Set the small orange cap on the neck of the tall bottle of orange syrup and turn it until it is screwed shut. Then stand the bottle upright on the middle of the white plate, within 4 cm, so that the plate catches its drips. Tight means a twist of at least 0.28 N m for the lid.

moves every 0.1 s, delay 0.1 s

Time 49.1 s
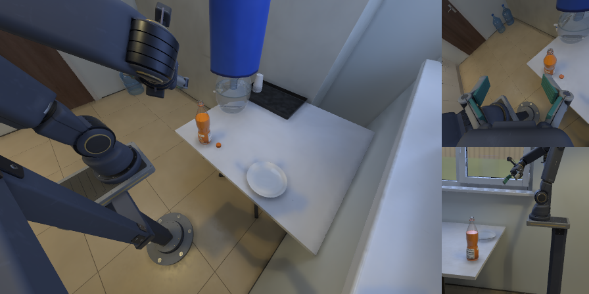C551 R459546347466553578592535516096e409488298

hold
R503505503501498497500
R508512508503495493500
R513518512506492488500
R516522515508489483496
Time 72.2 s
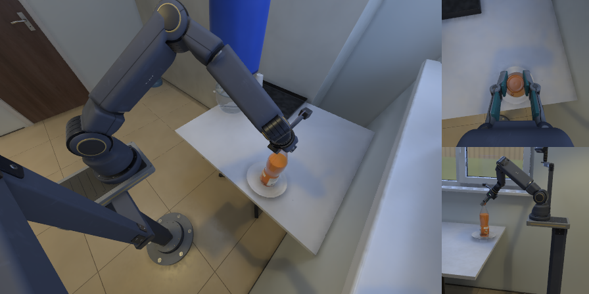C551 R559602336551576539561500420029e476520348

hold
hold
hold
hold
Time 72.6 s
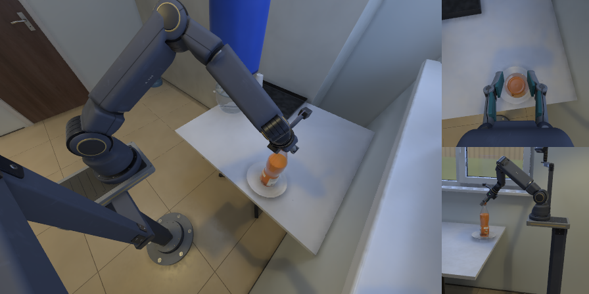C551 R559602337551576539561500420055e476520348

hold
hold
R499499499500500500510
R497493497
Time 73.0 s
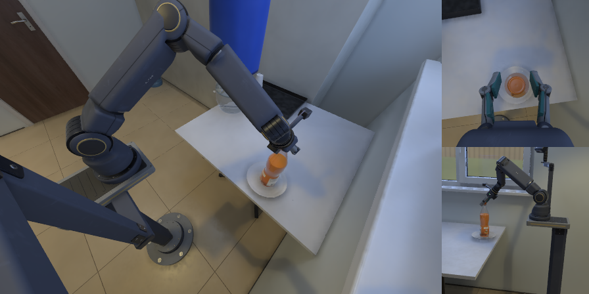C551 R559602336551576539561500420056e476520348

R494485495500500500533
R491480493
R489476492500500500540
R488473490
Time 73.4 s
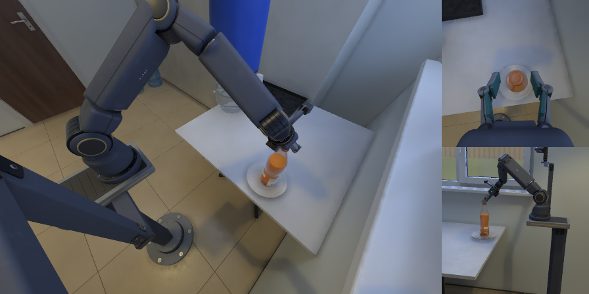C551 R556595334552576539561500420063e473515347

R488473490e485484496
R489475491
R490478493
R492482494
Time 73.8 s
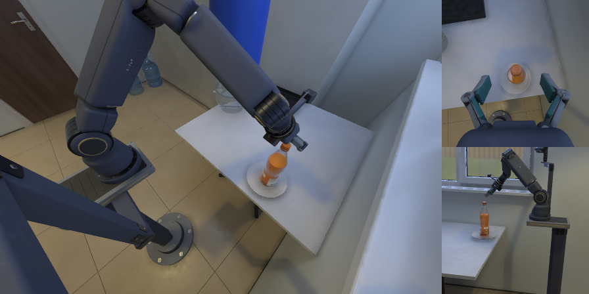C551 R550583330552576539560500420095e466508345

R494486495
R497492497
hold
hold
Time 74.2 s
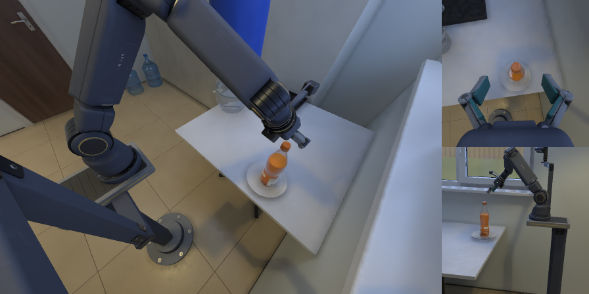C551 R548578328552576539561500420096e462504343

R500501500
hold
hold
hold
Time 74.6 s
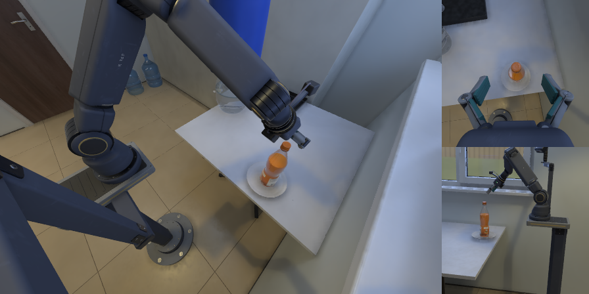C551 R548578328551576539561500420096e462504343

hold
hold
hold
hold
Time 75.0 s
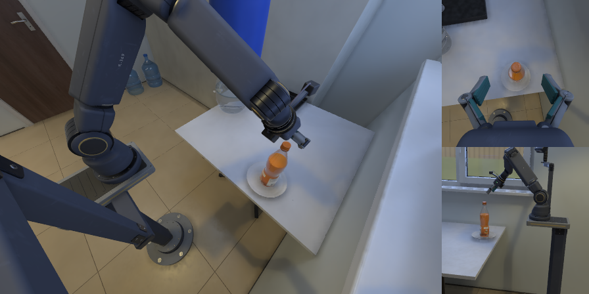C551 R548578328551576539561500420096e462504343

done
